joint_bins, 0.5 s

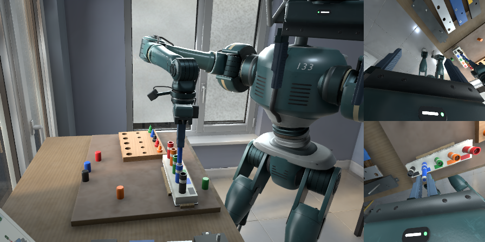R joints 104 40 -100 112 -81 85 -69, 414 -141 182, 1 0 -100, -66 -75 0, 13. L joints 138 27 -124 66 -49 101 -150, 508 226 423, 0 0 -100, 0 -100 0, 110. Torso joints 381. Base. Camera 950 371 509, -68 -65 -34, -70 71 4

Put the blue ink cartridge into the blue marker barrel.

116 128 121 129 114 118 130 21 128 128 128 128 128 128 128 255 128 128 128 128
